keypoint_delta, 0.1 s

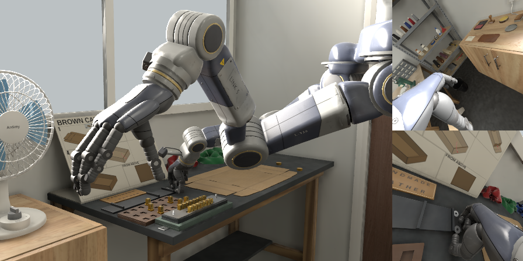R -68 405 1339, -1 100 1, -44 -1 90, 15, tips 18 25 106, 17 68 107, 6 44 74, -10 40 66, -21 39 59. L -106 143 541, 0 100 0, 85 0 52, 96, tips 15 12 123, 21 -106 124, 4 -106 125, -13 -107 122, -28 -104 102. Base. Camera 406, 0 13 99, 100 -1 0

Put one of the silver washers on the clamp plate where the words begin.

R500502499498499508504499495t500504500i501495501m500500500r500501500l500500500 L500500500
